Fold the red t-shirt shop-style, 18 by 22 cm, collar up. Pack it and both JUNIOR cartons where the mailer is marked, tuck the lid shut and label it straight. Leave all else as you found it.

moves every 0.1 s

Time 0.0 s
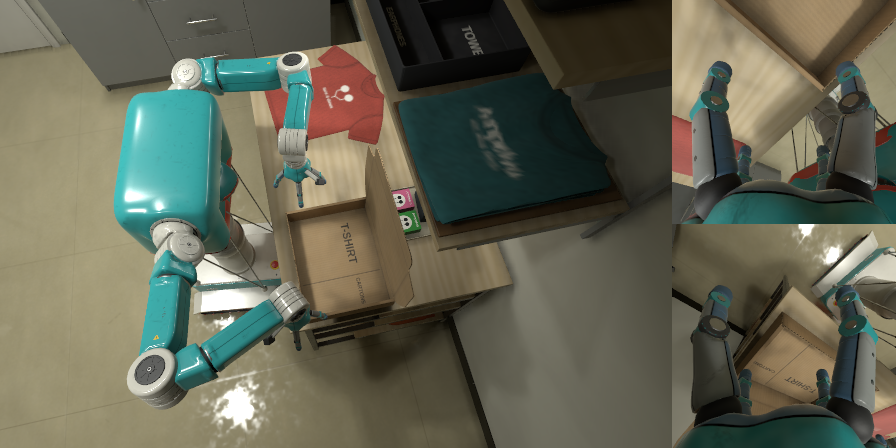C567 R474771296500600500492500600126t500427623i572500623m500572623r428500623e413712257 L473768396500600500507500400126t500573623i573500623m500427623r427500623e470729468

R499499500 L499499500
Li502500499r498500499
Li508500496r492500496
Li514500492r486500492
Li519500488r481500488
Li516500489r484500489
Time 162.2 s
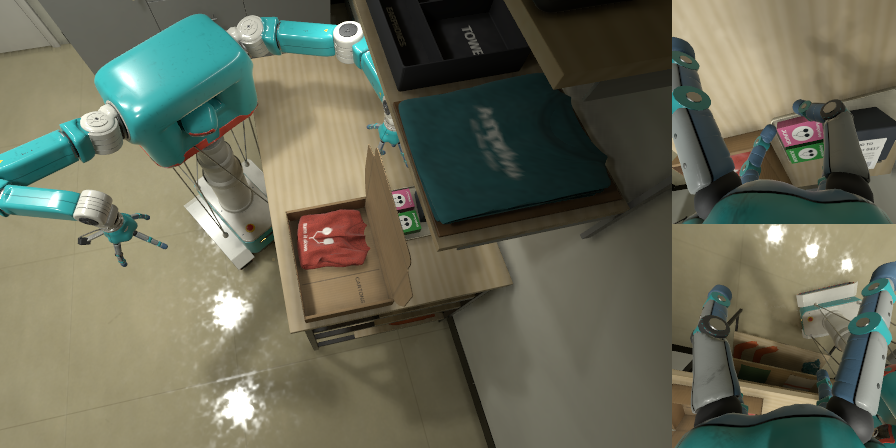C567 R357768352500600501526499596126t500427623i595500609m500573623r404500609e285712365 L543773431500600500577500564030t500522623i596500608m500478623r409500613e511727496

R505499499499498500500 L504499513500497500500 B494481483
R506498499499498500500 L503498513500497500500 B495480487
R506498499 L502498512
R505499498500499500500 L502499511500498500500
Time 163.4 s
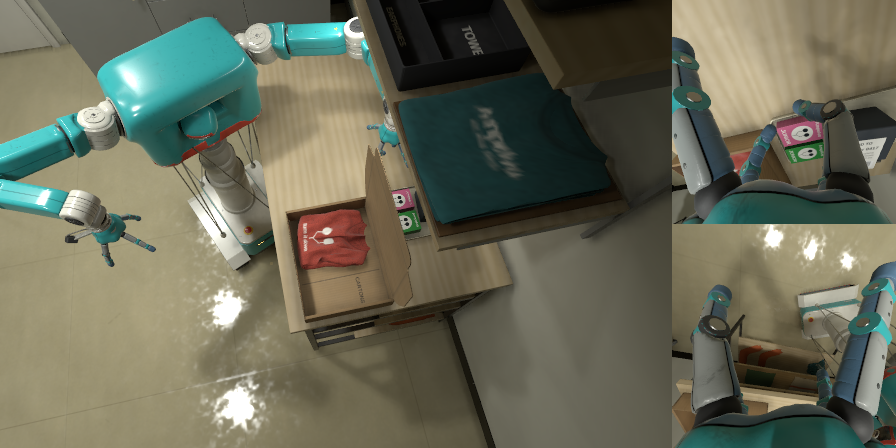C567 R348768352500600500534500594126t500427623i595500609m500573623r404500609e279712371 L543773429500600500578500563030t500522623i596500608m500478623r409500613e520725500

R497498500 L498498529500496500500 B506474492
R500499499 L500498534500495500500 B506473497
R503499498 L501499538500495500500 B506473498
R502498499500499500500 L500498539500495500500 B506472497
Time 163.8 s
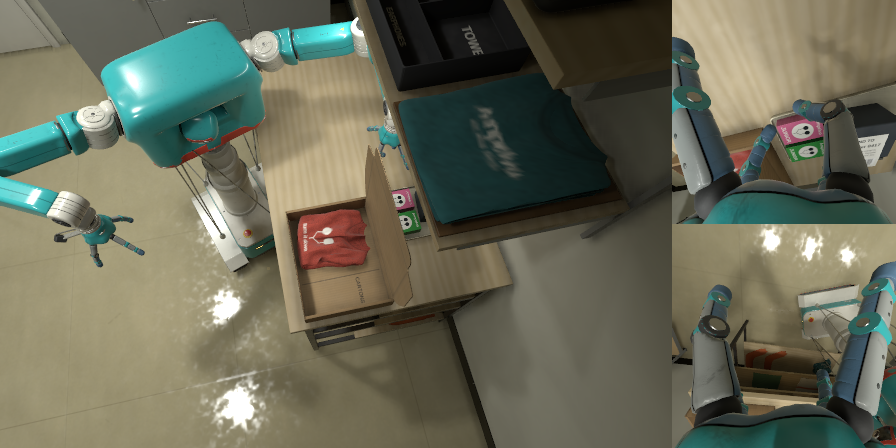C567 R342768351500600500541500591126t500427623i595500609m500573623r404500609e274712376 L543773429500600499578500563030t500522623i596500608m500478623r409500613e525724500

R499499499 L499498537500495500500 B506471498
L499499535501495500500 B506470498
R499499499 L499499534501495500500 B506469498
R499498500 L499498533500496501500 B505469498
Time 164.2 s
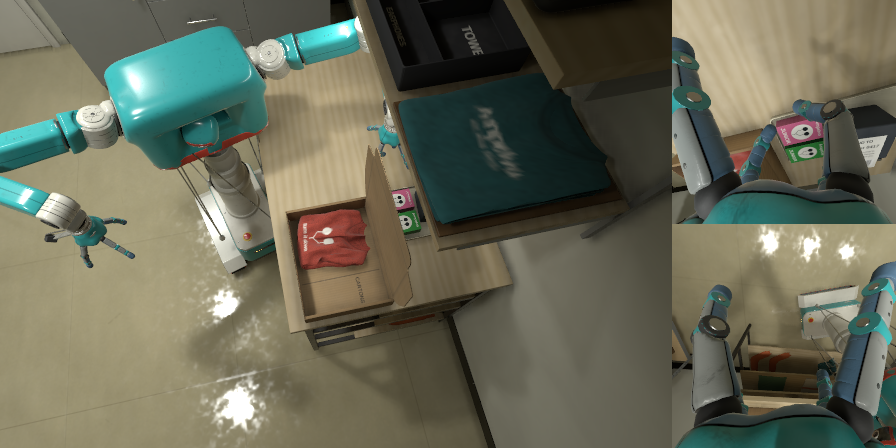C567 R337768350500600500546500589126t500427623i595500609m500573623r404500609e271713380 L543773429501600500577499563030t500522623i596500608m500478623r409500613e528720501

R499498500 L499498532500496501500 B505468499
R499498500 L499498531500496500500 B504467500
L499498529500496500500 B504466502
R500499499500499500500 L499498527500496500500 B503466502
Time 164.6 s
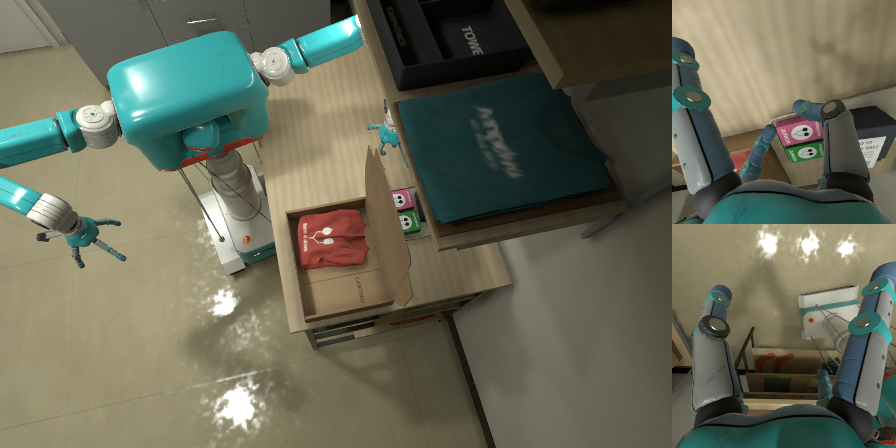C567 R331768349500600500551500586126t500427623i595500609m500573623r404500609e268713384 L544773430500600500577500564030t500522623i596500608m500478623r409500613e529717502

R500499499 L499499524500497500500 B502465505
R501499499 L500499522500497500500 B501465505
L499498517500497500500 B500464505
L499498513 B498464505
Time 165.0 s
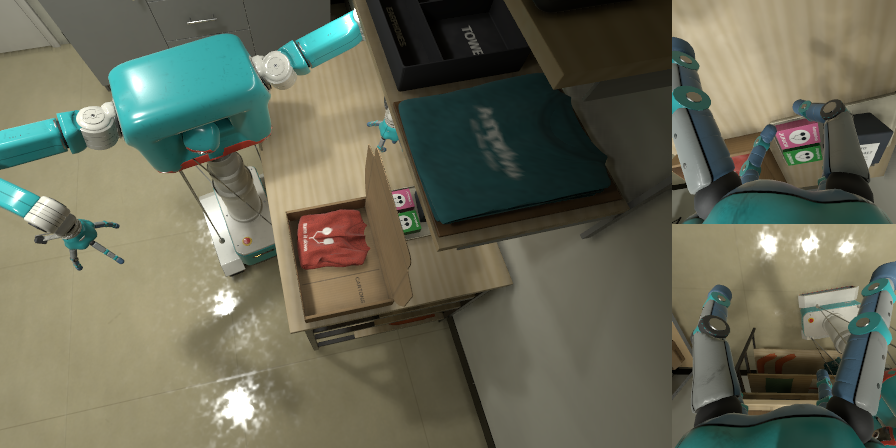C567 R331768347500600500552500585126t500427623i595500609m500573623r404500609e268713384 L544773434500600500575500566030t500522623i596500608m500478623r409500613e528713505

L499499508 B497464504
R499498501 L499499503
R498498501
R498499501 L500499499
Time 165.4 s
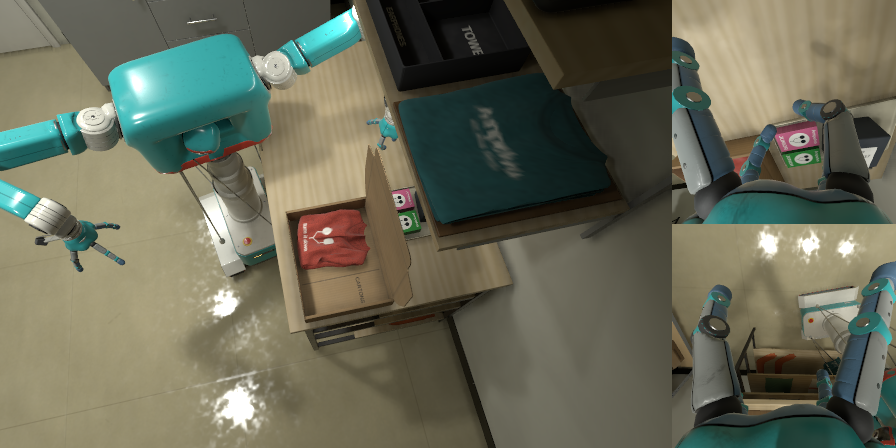C567 R332768346500600500551500586126t500427623i595500609m500573623r404500609e268713383 L544773436500600500575500567030t500522623i596500608m500478623r409500613e526713507

R498499503 L499498498
R498499502
R498499501500501500500 L500499498
hold
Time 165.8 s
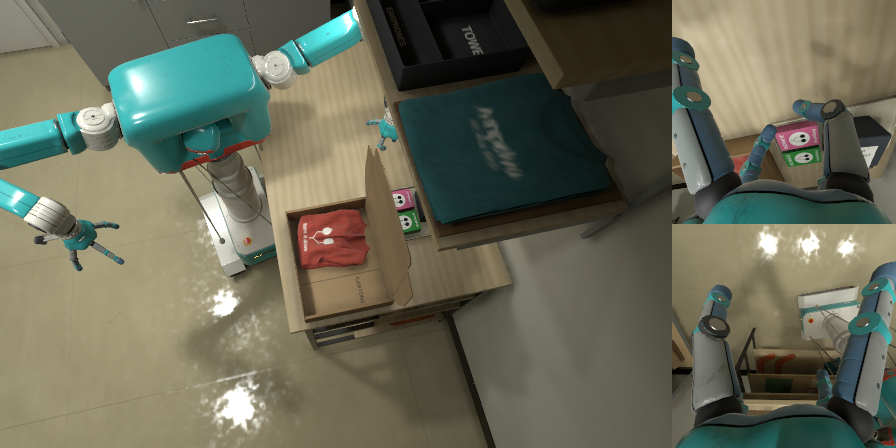C567 R331768347500600500552500585126t500427623i595500609m500573623r404500609e268713383 L544773435500600500575500567030t500522623i596500608m500478623r409500613e527713506

hold
hold
L500499500
Lt500503500m500496500 B500500500
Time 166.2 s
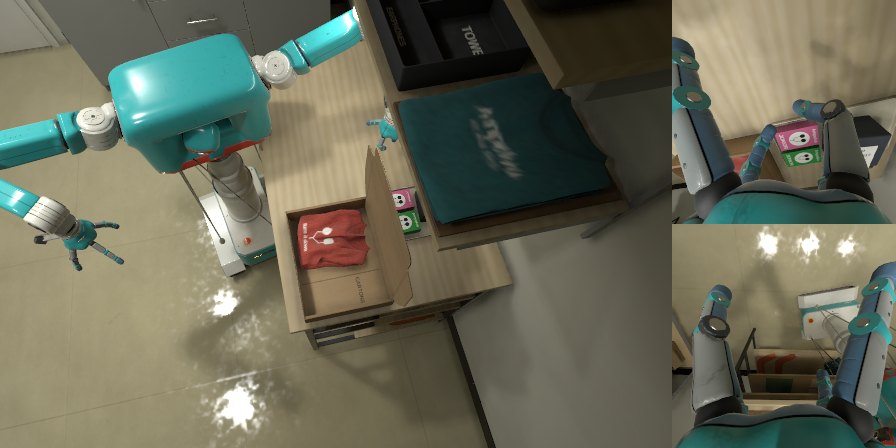C567 R331768347500600500552500585126t500427623i595500609m500573623r404500609e268713383 L544773435500600500575500567030t500522623i596500608m500478623r409500613e527713506

L500499499t500512500m500488500
R501500499 L502500496500501500500t500520500m500480500
R494498504500501500500 L499500491499504500500t500525500m500474500
L498500489499505499500t500527500m500471500r497500497
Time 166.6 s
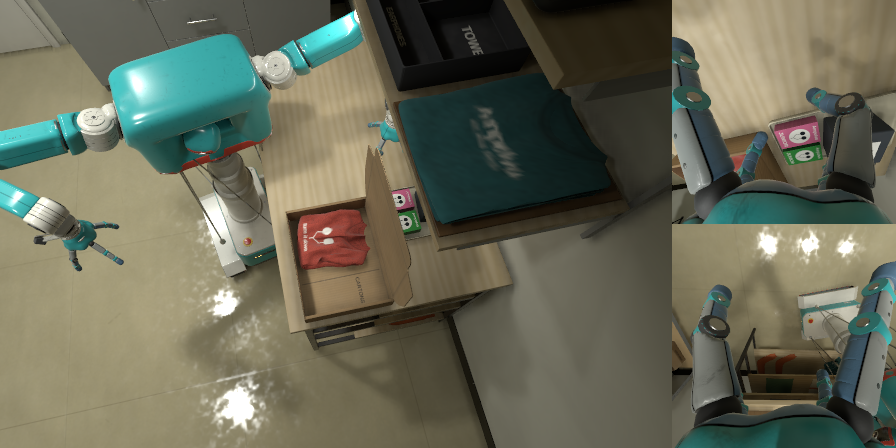C567 R331768347500600500552500585126t500427623i595500609m500573623r404500609e268712383 L545773433500600499576500565064t500540623i596500608m500462623r408500613e528714504

R500499500 L501503486499505500500t500523500m500473500
L504505485499505500500
R501499500 L503506485499506499500t500509499m500490499
R501498501500499500500 L502507484498508499500
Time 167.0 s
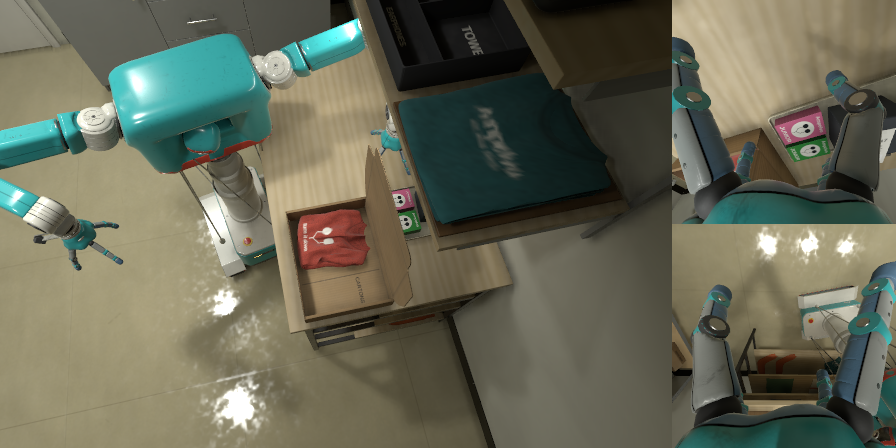C567 R330768347500600500553500585126t500427623i595500609m500573623r404500609e268713384 L545776426501600498581500558112t500562623i596500608m500437624r409500613e531717499

R501498500 L503508483498508500500t500502500
R501499499 L504509482498507500500
L504509482498507499500
L503509482498508499500
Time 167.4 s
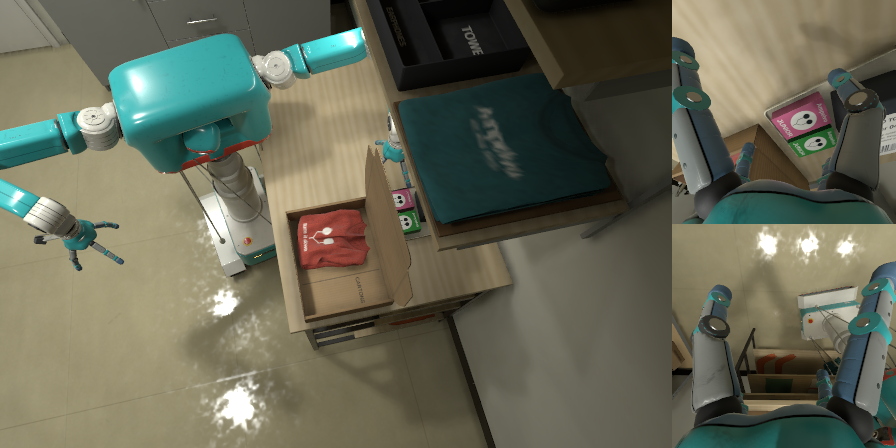C567 R331768347500600500552500585126t500427623i595500609m500573623r404500609e268713383 L547781417501600495588501547116t500565623i596500608m500435623r409500613e533720493

L503510483499508499500
L503511483499508499500
L503512483499507499500
L503512483499507499500
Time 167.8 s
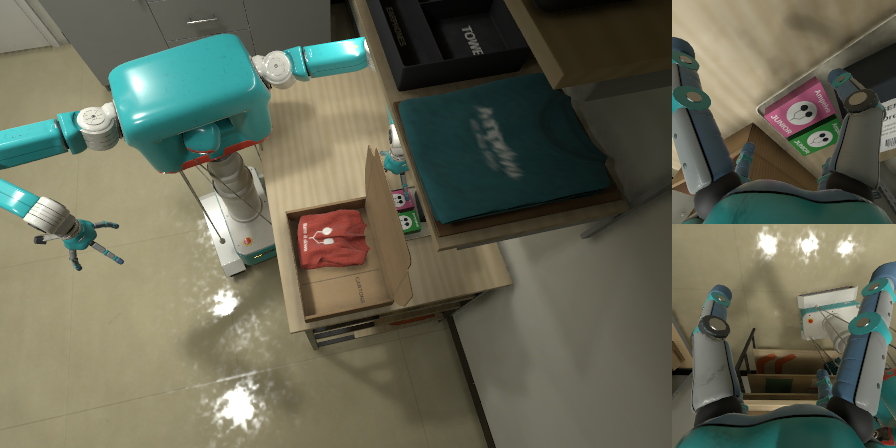C567 R331768347500600500552500585126t500427623i595500609m500573623r404500609e268713384 L548786409502600494593501536116t500564623i596500608m500435623r409500613e535724485

L503513484499507500500
L503514484499506500500
L502514485499506499500
L502513487499506499500
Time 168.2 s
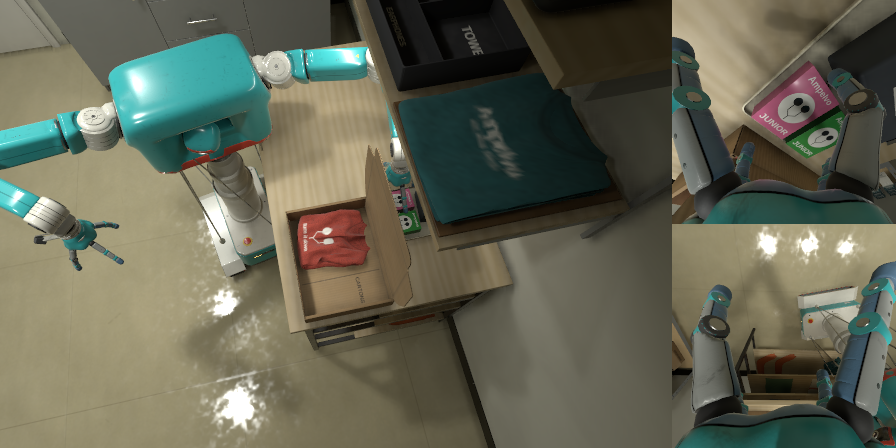C567 R331768347500600500552500585126t500427623i595500609m500573623r404500609e268713384 L549793402501600492596501527116t500564623i596500608m500435623r409500613e535729479

L502511490499505499500
L501509492
L500506495500502500500
L501503497500502500500
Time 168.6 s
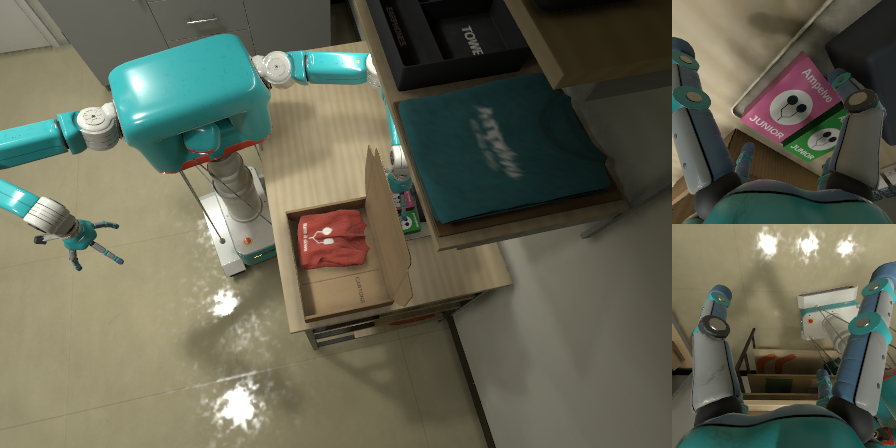C567 R331768347500600500552500585126t500427623i595500609m500573623r404500609e268713384 L550797399501600492597500523116t500564623i596500608m500435623r409500613e536732475

hold
hold
hold
L500500501
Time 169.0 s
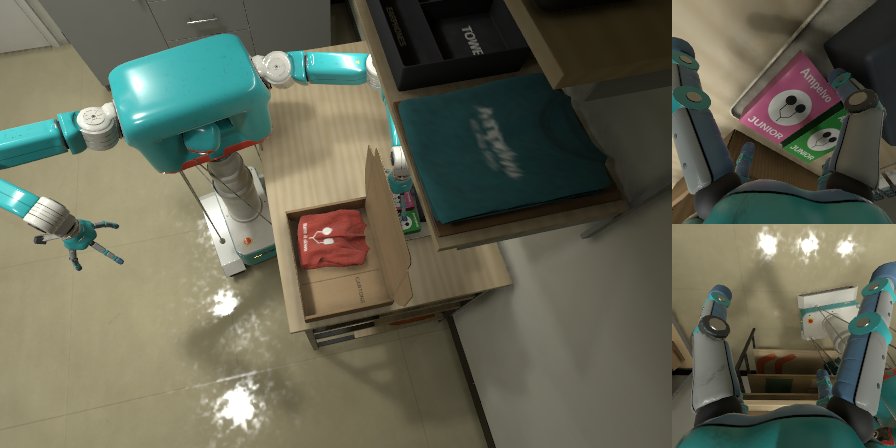C567 R331768347500600500552500585126t500427623i595500609m500573623r404500609e268713384 L550797399502600492598500522116t500564623i596500608m500435623r409500613e536732474

L500501500
L501504500
L501506500500501500500
L501506501
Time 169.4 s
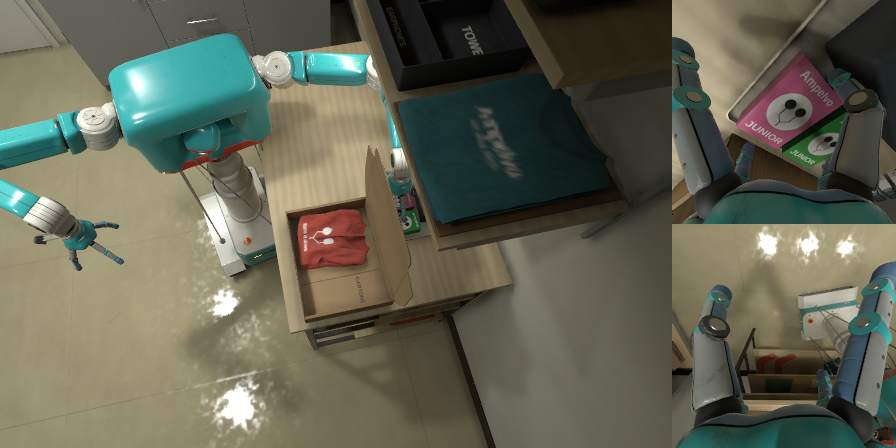C567 R331768347500600500552500585126t500427623i595500609m500573623r404500609e268713384 L551799398501600492598500521116t500564623i596500608m500435623r409500613e536733474

L501506500
L500506500
L500506500
L500505500
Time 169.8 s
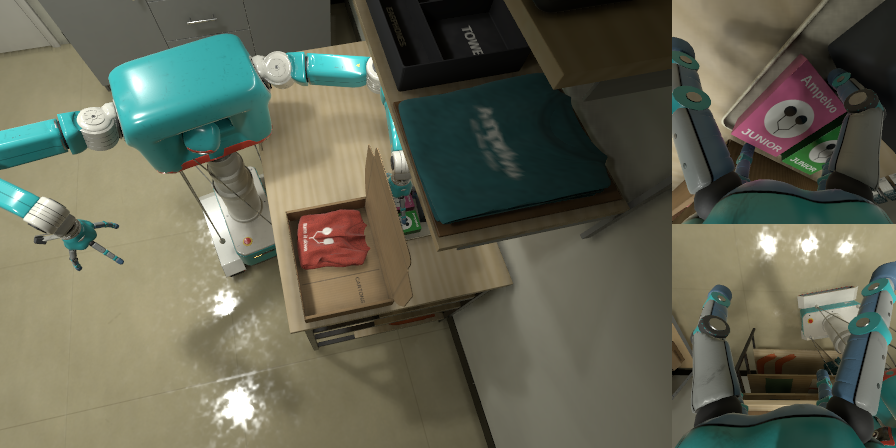C567 R331768347500600500552500585126t500427623i595500609m500573623r404500609e268713384 L551802398501600492598500521116t500564623i596500608m500435623r409500613e536735473

L500503501
hold
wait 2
Lt500494500m500509500r495500495
Lm500511500
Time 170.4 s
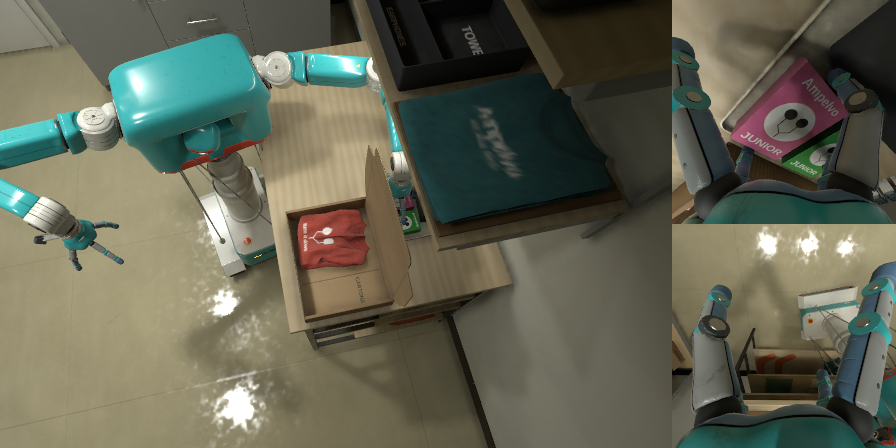C567 R331768347500600500552500585126t500427623i595500609m500573623r404500609e268713384 L551803398501600492598500521116t500564623i596500608m500435623r409500613e536735473

Lm500505500
Lt500501500
Lt500495501i499500501m500508501r497500497
Lt500490501i497500503m500517501r499500500
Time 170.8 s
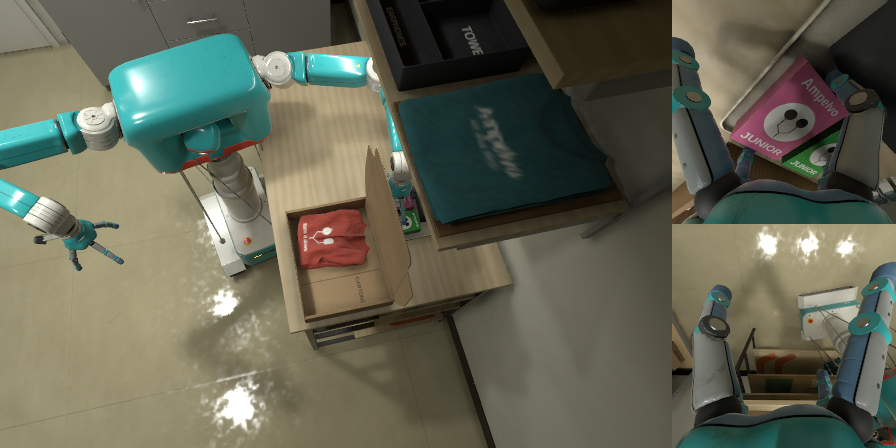C567 R331768347500600500552500585126t500427623i595500609m500573623r404500609e268713384 L551803398501600492598500521108t500562623i596500608m500441623r408500612e536735473

Lt500486501i495500504m500520501r502500502
L499499500i495500504r504500503
Lt500485501i495500504m500520500r505500504
Li495500504r505500504
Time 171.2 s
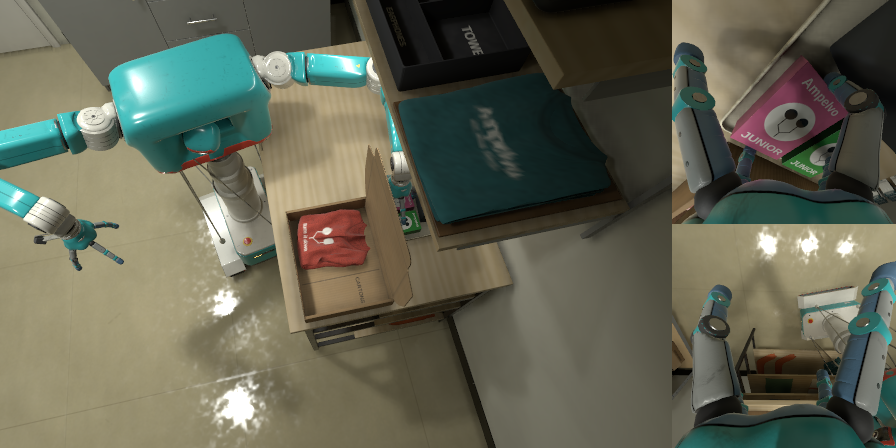C567 R331768347500600500552500585126t500427623i595500609m500573623r404500609e268713384 L551803398502600492598500521104t500560623i591500613m500443623r411500615e536735473

Li494500504r505500503
hold
Li494500504m500520500r503500502
L500499501i494500503r505500503
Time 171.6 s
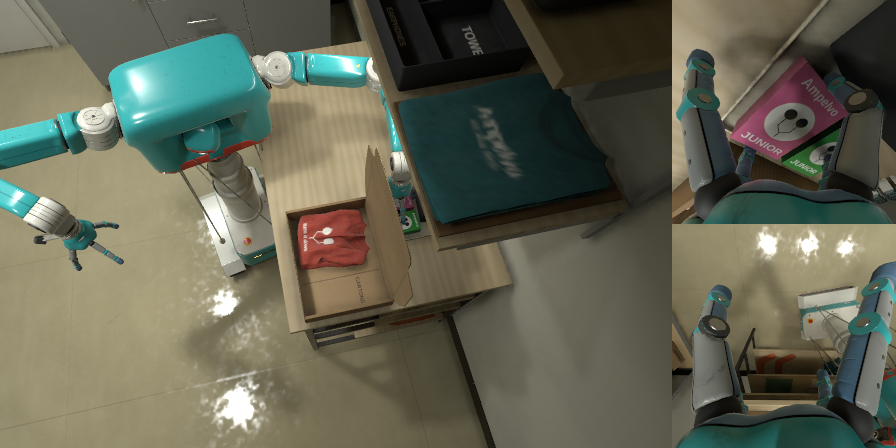C567 R331768347500600500552500585126t500427623i595500609m500573623r404500609e268713384 L551803398502600491598500521104t500560623i585500617m500443623r413500616e536735473

L500498501
L500496501i494500503
L500493501i496500502r505500503
L499489501r505500503
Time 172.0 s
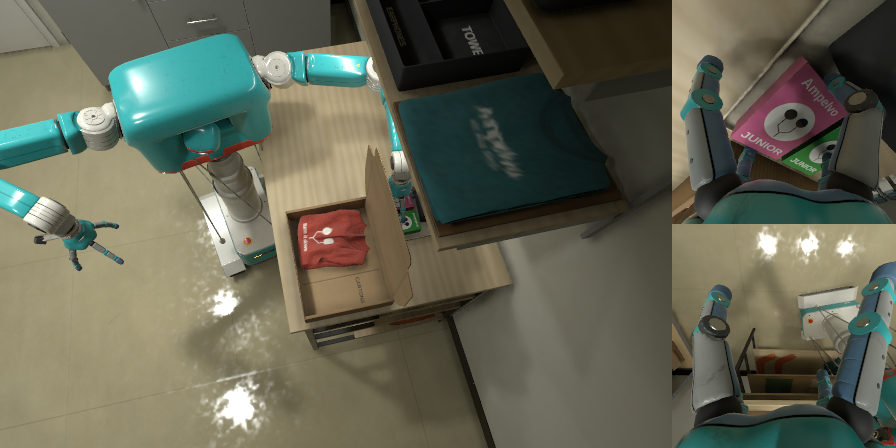C567 R331768347500600500552500585126t500427623i595500609m500573623r404500609e268713384 L551802398501600492598500521104t500560623i579500620m500443623r417500618e536735473

L498487502i496500502r504500502
L498487503
L498488507r503500501
L496490512r503500501
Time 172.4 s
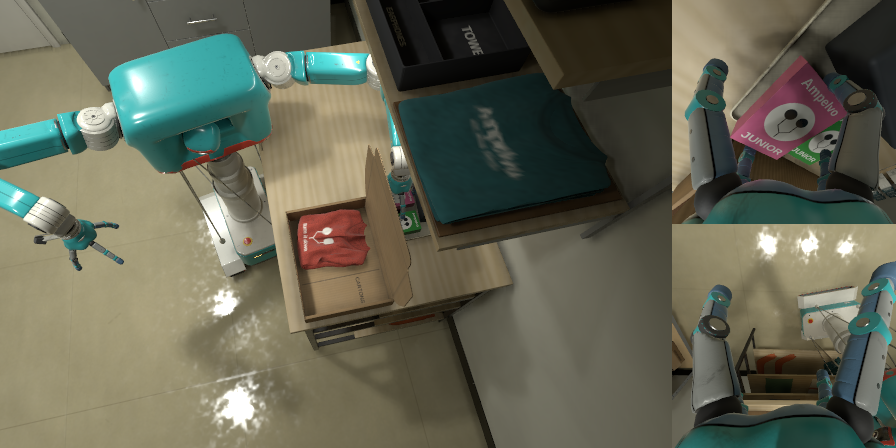C567 R331768347500600500552500585126t500427623i595500609m500573623r404500609e268713383 L550797400502600492598500521103t500559623i576500622m500443623r421500620e536732475

L494491519
L493493524r503500501
L494495525
L494496524
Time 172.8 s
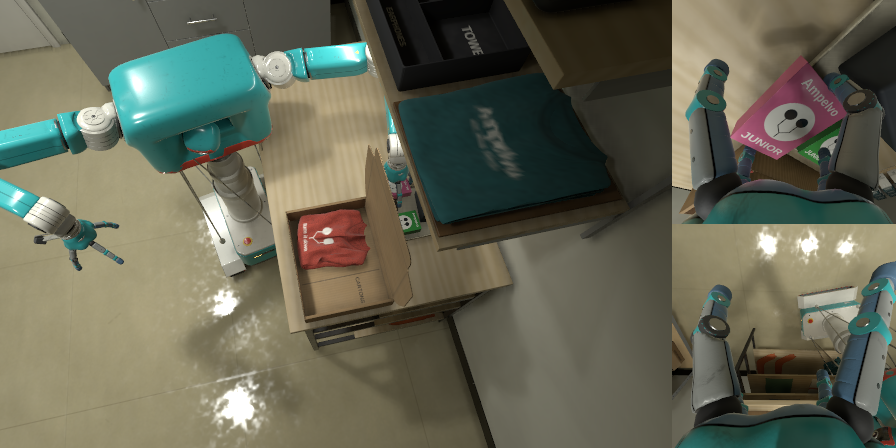C567 R331768347500600500552500585126t500427623i595500609m500573623r404500609e268713383 L548795408502600492598500521103t500559623i575500622m500443623r424500621e535728485

L493497524
L493499524
L493501524
L493503524
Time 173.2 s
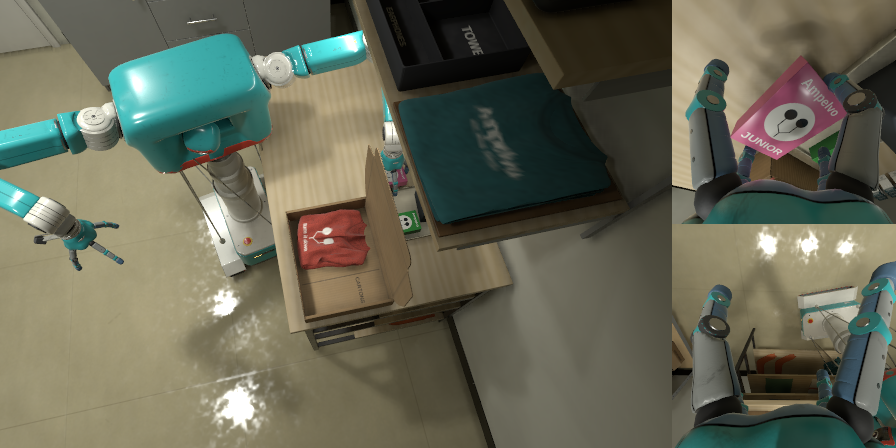C567 R331768347500600500552500585126t500427623i595500609m500573623r404500609e268713383 L545795418502600492598500521103t500559623i575500622m500443623r425500622e533724494

L494504523
L495505520
L496507516
L497509512
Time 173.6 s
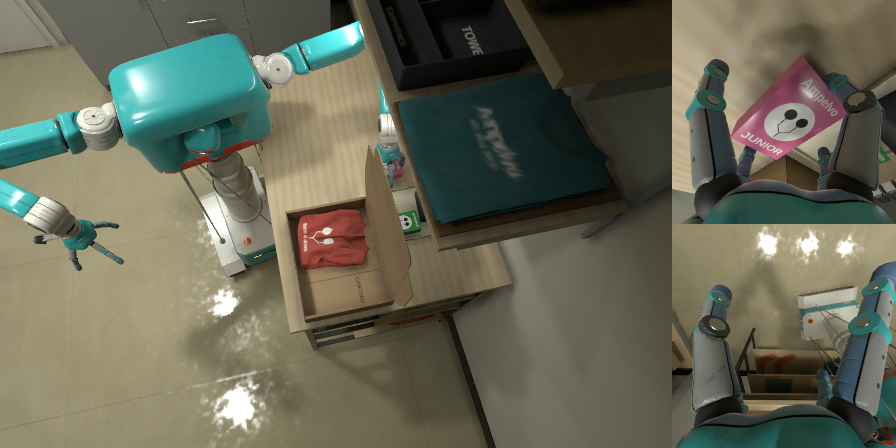C567 R331768347500600500552500585126t500427623i595500609m500573623r404500609e268713383 L543798428502600491598500521103t500559623i575500622m500443623r425500622e531720501

L498510509
L499510505
L499509503
L499506502
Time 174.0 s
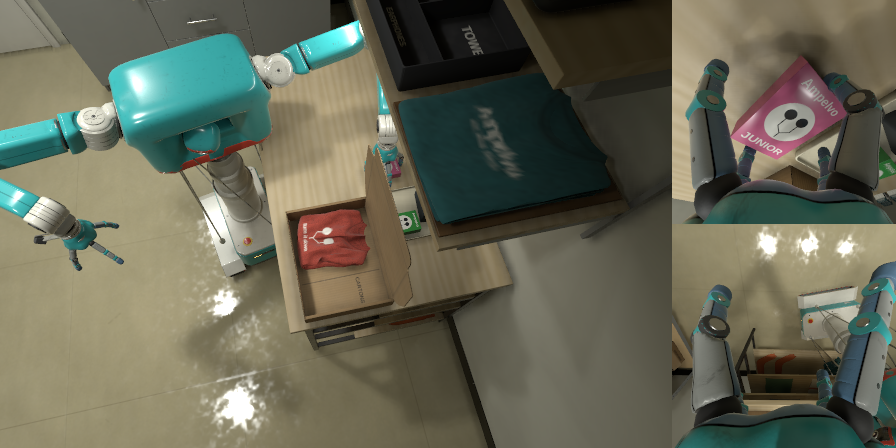C567 R331768347500600500552500585126t500427623i595500609m500573623r404500609e268713383 L542803430502600492598500521103t500559623i575500622m500443623r425500622e531720501

L500502501
L500500500
hold
hold
